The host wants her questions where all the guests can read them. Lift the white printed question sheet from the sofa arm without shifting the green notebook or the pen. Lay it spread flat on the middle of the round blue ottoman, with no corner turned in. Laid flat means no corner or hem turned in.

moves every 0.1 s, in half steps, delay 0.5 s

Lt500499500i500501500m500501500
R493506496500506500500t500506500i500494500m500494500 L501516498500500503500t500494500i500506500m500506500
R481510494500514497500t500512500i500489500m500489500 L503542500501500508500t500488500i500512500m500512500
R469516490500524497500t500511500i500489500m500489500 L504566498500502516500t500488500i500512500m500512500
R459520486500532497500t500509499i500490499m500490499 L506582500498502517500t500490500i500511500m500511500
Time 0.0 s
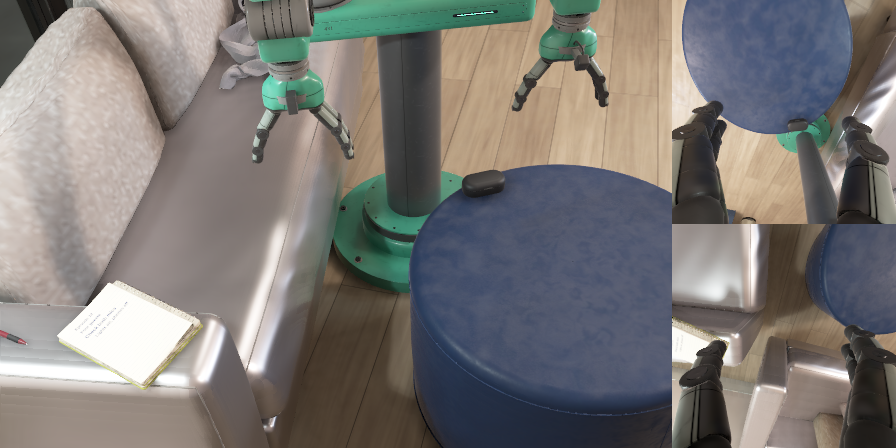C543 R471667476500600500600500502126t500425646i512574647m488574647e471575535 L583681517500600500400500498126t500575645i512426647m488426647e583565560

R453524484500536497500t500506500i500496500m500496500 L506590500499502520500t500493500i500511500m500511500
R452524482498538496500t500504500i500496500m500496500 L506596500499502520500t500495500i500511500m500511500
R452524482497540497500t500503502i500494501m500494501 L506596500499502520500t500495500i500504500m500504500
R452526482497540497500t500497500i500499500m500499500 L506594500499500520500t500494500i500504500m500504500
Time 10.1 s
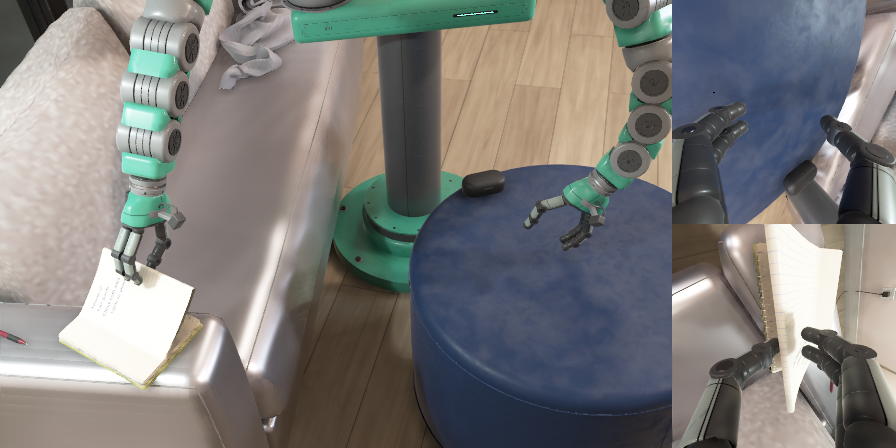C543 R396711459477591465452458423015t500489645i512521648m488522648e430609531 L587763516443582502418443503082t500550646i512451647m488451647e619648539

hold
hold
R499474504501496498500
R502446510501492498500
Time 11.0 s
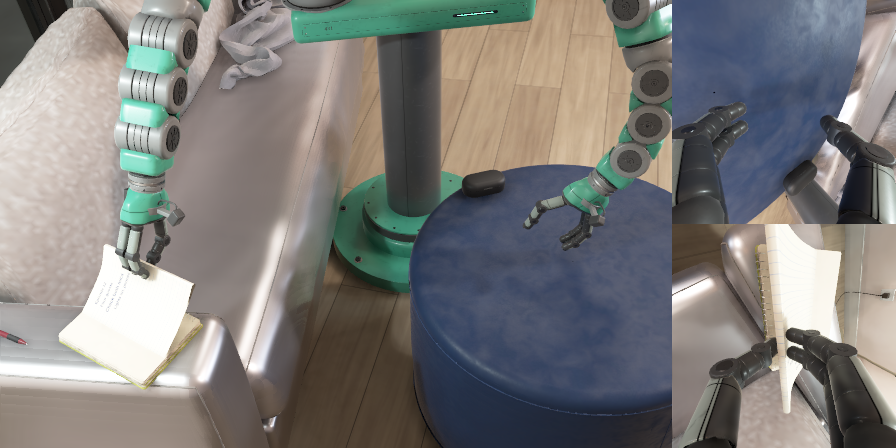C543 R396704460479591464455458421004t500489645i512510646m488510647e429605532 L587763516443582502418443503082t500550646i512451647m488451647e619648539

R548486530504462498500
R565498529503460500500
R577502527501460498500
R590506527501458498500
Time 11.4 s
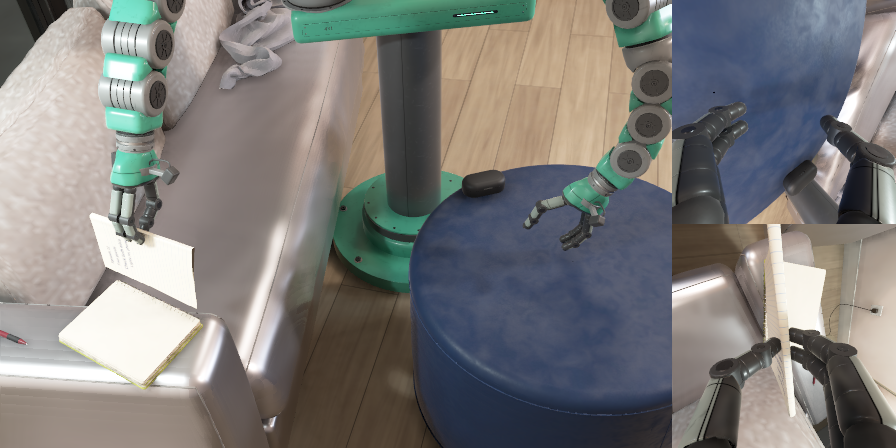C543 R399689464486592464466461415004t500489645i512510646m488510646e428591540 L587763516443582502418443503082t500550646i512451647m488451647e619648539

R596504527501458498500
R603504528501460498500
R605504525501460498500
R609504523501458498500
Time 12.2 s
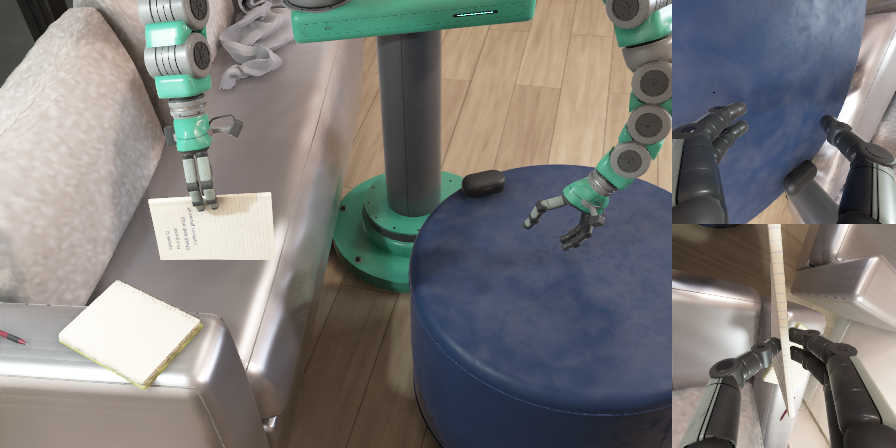C543 R432688476506592462517462409004t500489645i512510646m488510646e434582550 L587763516443582502418443503082t500550646i512451647m488451647e619648539

R614510530503458497500
R613514528501460498500
R614516527501460498500
R611522524501462498500
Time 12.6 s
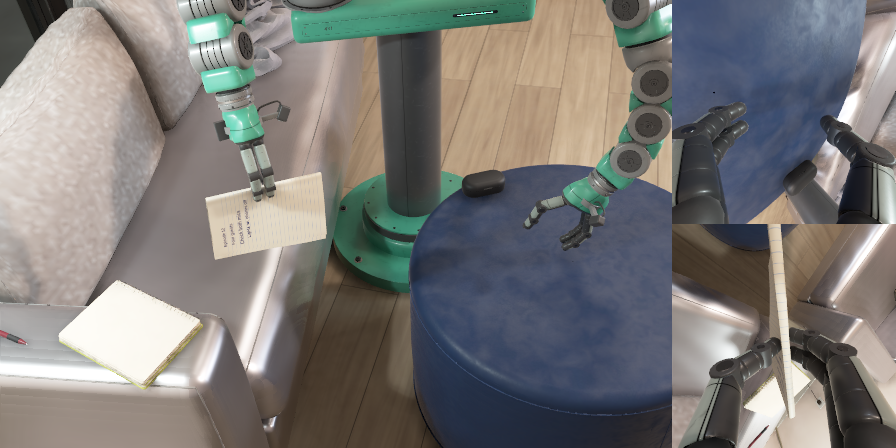C543 R458688481517593466545462419004t500489645i512510646m488510646e442581551 L587763516443582502418443503082t500550646i512451647m488451647e619648539

R609528523501464498500
R608536522500464500500
R605540522500466500500
R604546523498468499500
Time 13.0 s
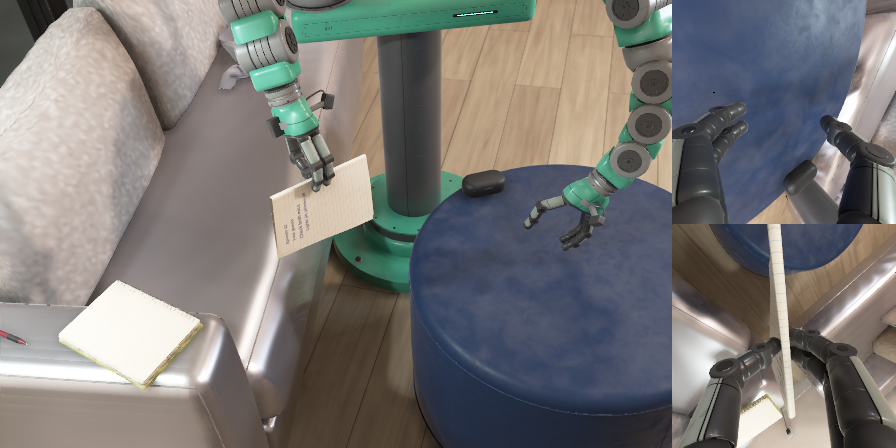C543 R479691487525593472563463432004t500489645i512510646m488510646e452582550 L587763516443582502418443503082t500550646i512451647m488451647e619648539

R602550522498468499500
R600554522500468500500
R597558523500470500500
R594566526500472497500
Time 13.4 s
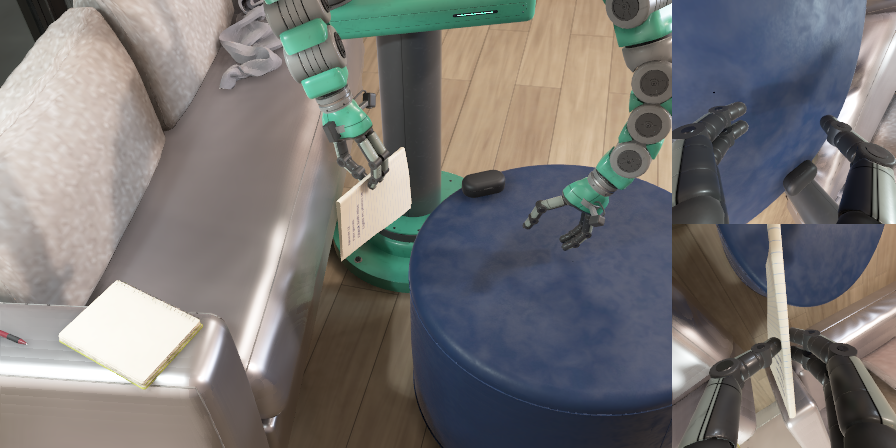C543 R504699492532593481580463453004t500489645i512510646m488510646e464587546 L587763516443582502418443503082t500550646i512451647m488451647e619648539

R588572526498472499500
R580578527498474499500
R569582527498476499500
R552590532498480499500
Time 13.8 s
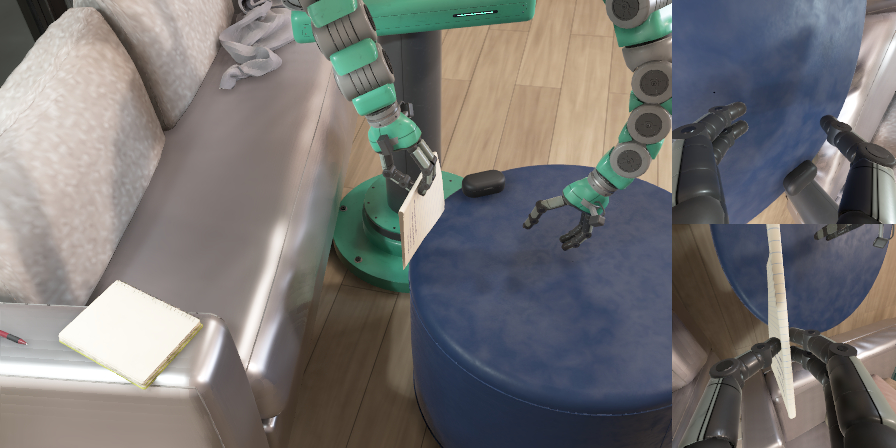C543 R522709496535593488588463469004t500489645i512510646m488510646e478597542 L587763516443582502418443503082t500550646i512451647m488451647e619648539

R538590533498484499500
R523592528498490496500
R516592524498492496500e525576498
R507588519e523568491
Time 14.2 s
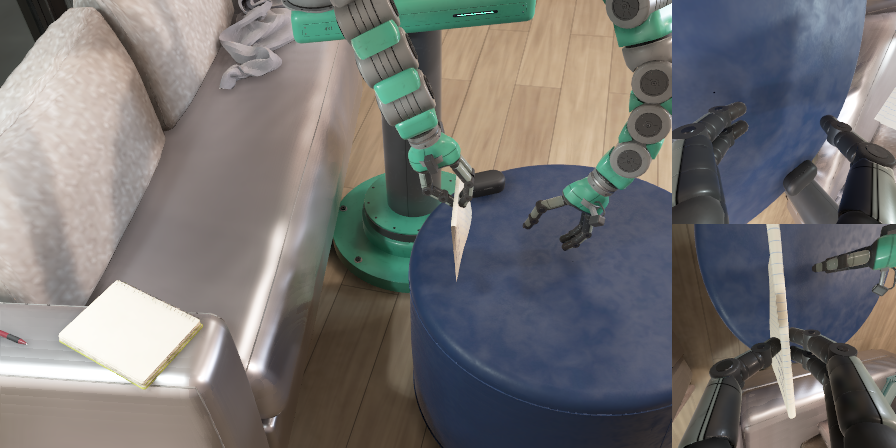C543 R539725502537593495592462486004t500489645i512510646m488510646e492611539 L587763516443582502418443503082t500550646i512451647m488451647e619648539

R498580514498498499500e517562493
R483564507e501552493 L500500500
R469558505e490546494
R463550503
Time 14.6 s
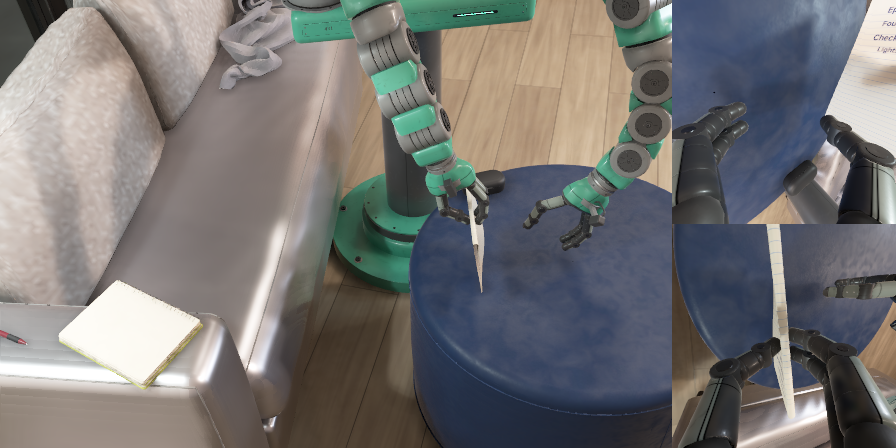C543 R546746508540592499592460496004t500489645i512510646m488510646e500627539 L587763516443582502418443503082t500550646i512451647m488451647e619648539

R466546503500500503500
R472542502499500507500
R477536499500500513500e512520489
R483530498500500513500
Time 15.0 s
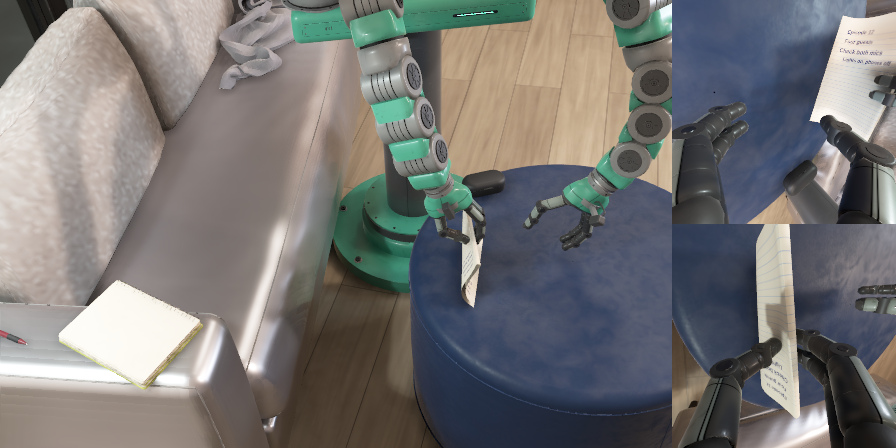C543 R542759510541591498591459497004t500489645i512510646m488510646e502638538 L587763516443582502418443503082t500550646i512451647m488451647e619648539

R486524498500500513500
R492514501
hold
hold
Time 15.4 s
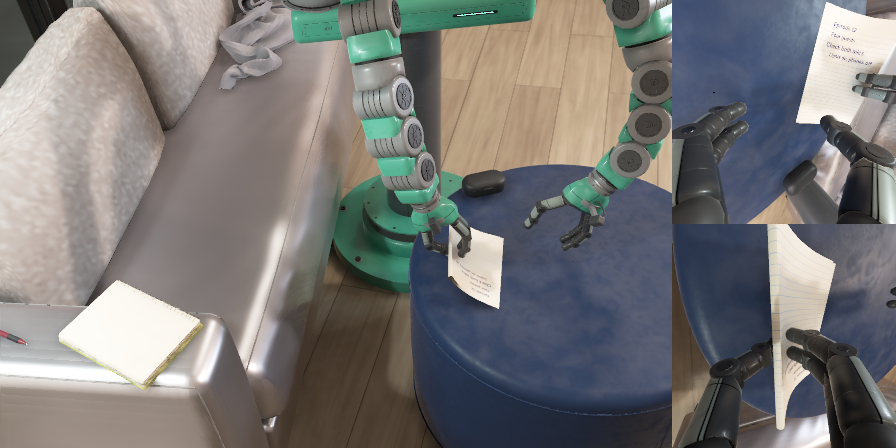C543 R536767510537593499593463497004t500489645i512510646m488510646e502645537 L587763516443582502418443503082t500550646i512451647m488451647e619648539

hold
Rt500484500i500511500m500511500
Rt500479502i500516502m500516502
Rt500472504i500522505m500522505
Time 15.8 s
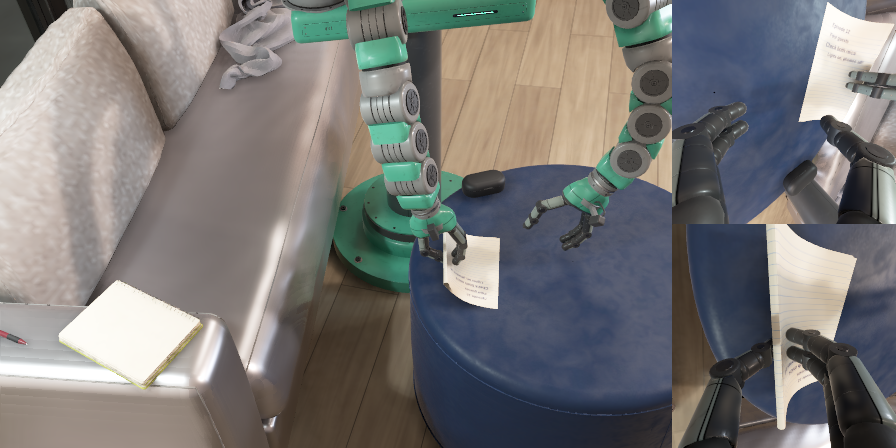C543 R534770510531595499595469497004t500489645i512510646m488510646e504646536 L587763516443582502418443503082t500550646i512451647m488451647e619648539

Rt500474501i500522503m500522503
Rt500479501i500522502m500522502
Rt500484500i500523500m500523500
Rt500489500i500523498m500523498
Rt500491500i500520497m500520497
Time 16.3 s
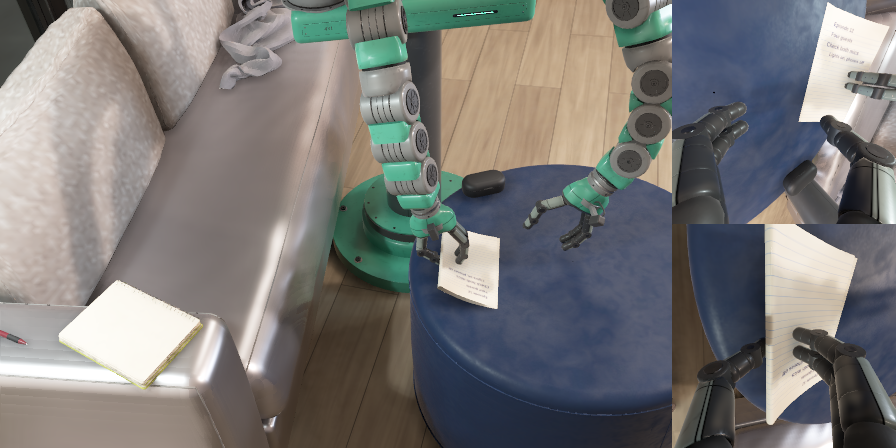C543 R534770510531595499595469497037t500470648i512524649m488524649e504646536 L587763516443582502418443503082t500550646i512451647m488451647e619648539

Rt500491500i500516497m500516497
Rt500492499i500511498m500511498
Rt500492499i500508499m500508499
Rt500492499i500507499m500507499
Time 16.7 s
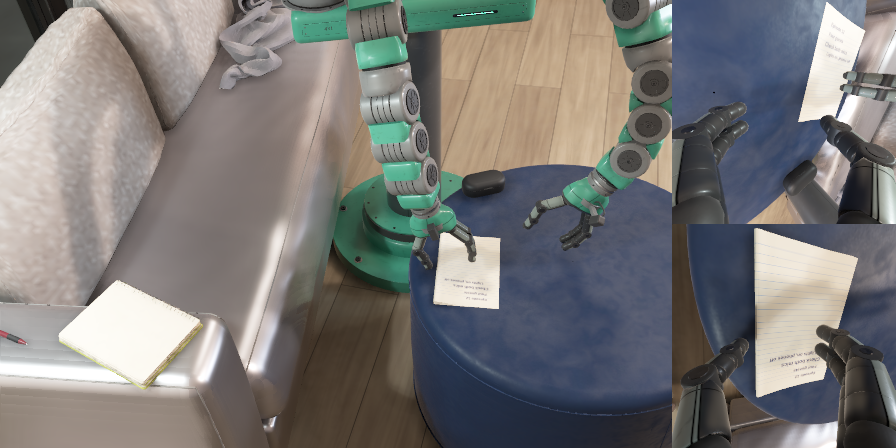C543 R534770510531595499595469497091t500446649i512554650m488554650e504646536 L587763516443582502418443503082t500550646i512451647m488451647e619648539

R501500498502502501500i500506499m500507499
R507494495500506506500t500493498i500504499m500504499
R512488492501512508500t500493498
R518486489501516511500
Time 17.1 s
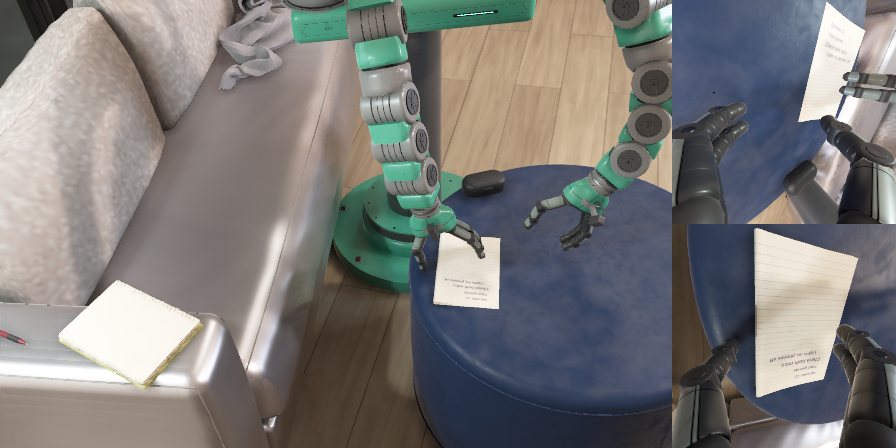C543 R534770510531595499595469497116t500436648i512569648m488569648e504646536 L587763516443582502418443503082t500550646i512451647m488451647e619648539

R520488489502516513500
R525494490503512515500
R527500487501508517500
R530506484503504515500
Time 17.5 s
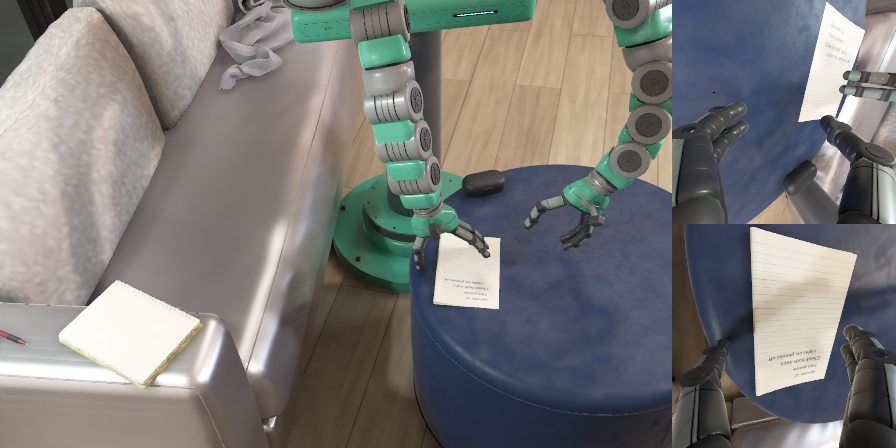C543 R536769509528596497596472492126t500428646i512573647m488574647e507645535 L587763516443582502418443503082t500550646i512451647m488451647e619648539

R530510481503502515500
R525514480503500515500
R520514483502500513500
R511516491501500508500
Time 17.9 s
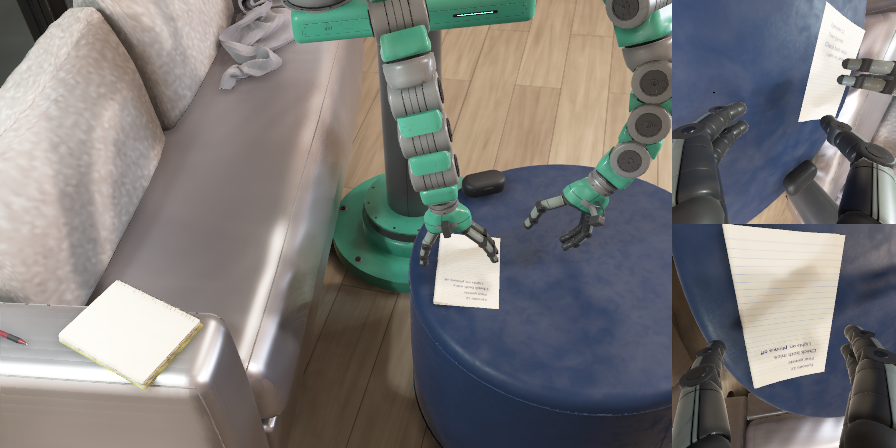C543 R541768506516599497597484483126t500425646i512574647m488574647e517642534 L587763516443582502418443503082t500550646i512451647m488451647e619648539

R505520497498500506500
R500524503499500504500
R499522502500500503500
R500514500
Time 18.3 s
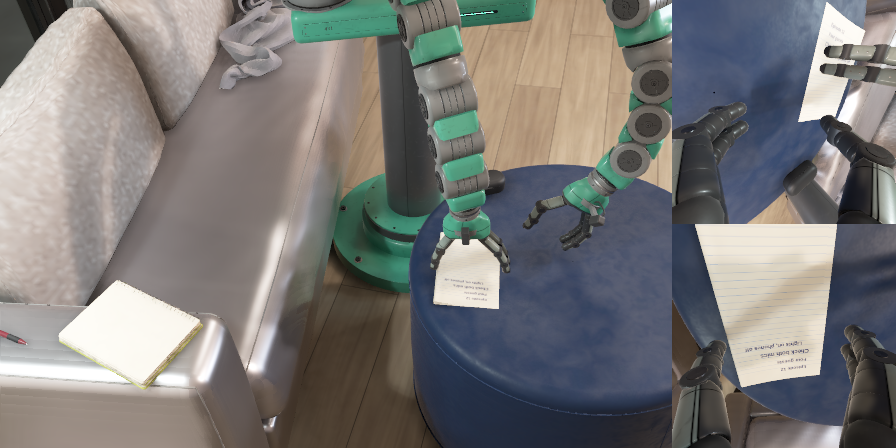C543 R545771502507600499598493482126t500425646i512574646m488574646e529647534 L587763516443582502418443503082t500550646i512451647m488451647e619648539

hold
hold
hold
hold
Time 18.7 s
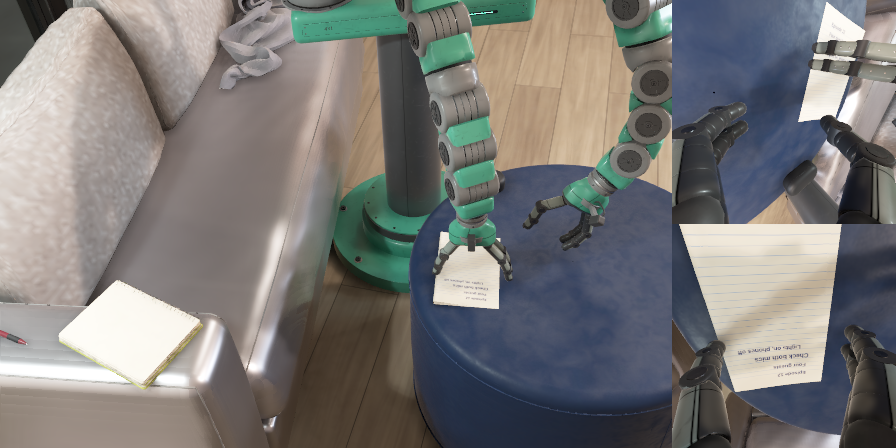C543 R545775503503600499598497483126t500423645i512574647m488574646e532651535 L587763516443582502418443503082t500550646i512451647m488451647e619648539

hold
Ri500496500m500496500
Ri500490502m500490502
Ri500489502m500489502
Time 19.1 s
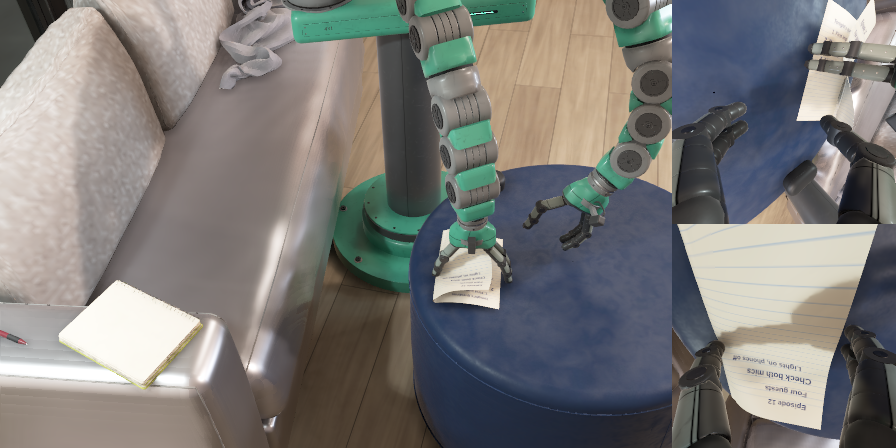C543 R546775503504600499598496483126t500424645i512574646m488574646e532652535 L587763516443582502418443503082t500550646i512451647m488451647e619648539

Ri500489502m500489502
Ri500490501m500490501
Ri500491500m500491500
Ri500492499m500492499
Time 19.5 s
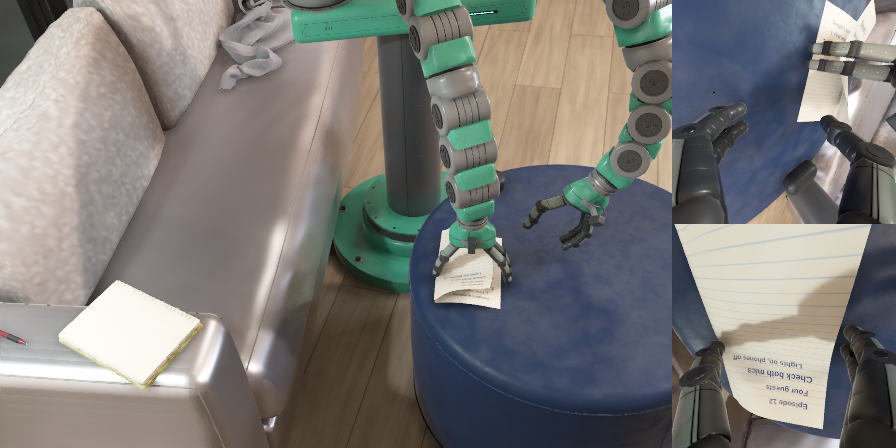C543 R546775502504600499598496483126t500424645i512569647m488569647e532652535 L587763516443582502418443503082t500550646i512451647m488451647e619648539

Ri500493499m500493499
Ri500492499m500492499
Ri500492498m500493498
hold
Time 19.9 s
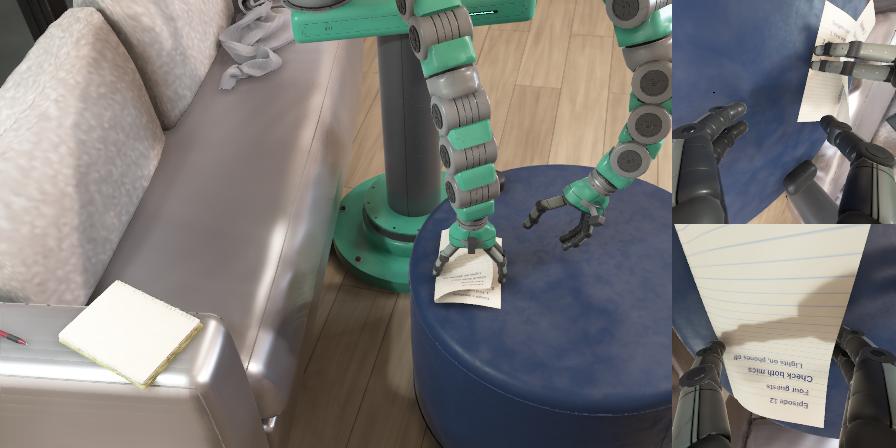C543 R546775502504600499598496483115t500424645i512557649m488557649e532652535 L587763516443582502418443503082t500550646i512451647m488451647e619648539

Ri500497499m500497499
Lt500496500
Lt500476500
Lt500478501
